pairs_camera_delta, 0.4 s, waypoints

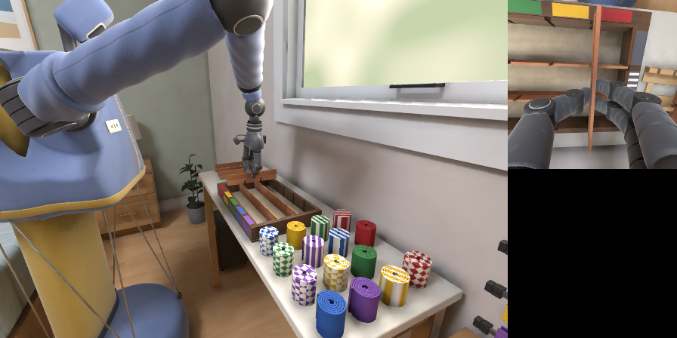R -4 15 993, -3 92 38, -38 -36 85, 0, tips 0 -10 176, 15 11 177, -15 11 178. Base. Camera 434, -3 -95 -31

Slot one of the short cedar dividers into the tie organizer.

position x=+1 y=+11 z=+4 rotation rx=-1.4 ry=+0.2 rz=-0.4 thumb thumb_x=+0 thumb_y=+23 thumb_z=-12 index index_x=+0 index_y=-18 index_z=-8 middle middle_x=+0 middle_y=-18 middle_z=-8 | base forward=+0 left=+0 turn_left=+0.0
